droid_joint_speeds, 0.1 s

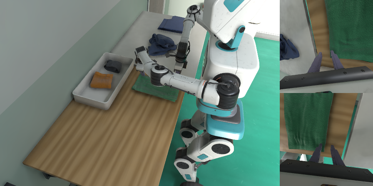R joints 94 54 -117 141 -106 74 92, 265 -199 820, -2 0 -100, -7 -100 0, 38. L joints 82 -14 -101 47 -75 56 53, 499 -217 828, 0 -44 -90, 6 90 -44, 38. Torso joints 340. Base. Camera 242 941 1788, 17 -69 -70, -96 -26 3

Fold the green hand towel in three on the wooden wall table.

[0.23, -0.39, 0.37, 0.09, 0.45, 0.25, 0.40, 0.68, 0.37, 0.18, -0.01, 0.35, 0.03, 0.35, 0.26, 0.68, 0.000, 0.000, 0.000, 0.00]
